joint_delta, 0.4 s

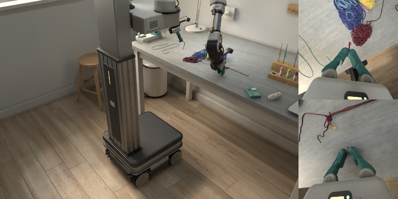R joints 11 87 -30 117 -37 -62 -156, 291 -374 776, 47 0 -88, 0 -100 0, 6. L joints 16 76 46 131 40 -47 95, 307 -36 867, 29 -24 -93, -67 -74 -1, 0. Torso joints 772. Camera -835 -1164 1456, 52 66 -54, 78 -63 -3

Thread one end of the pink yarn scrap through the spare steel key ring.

R500499500501500500500502 L535330505539633671330500
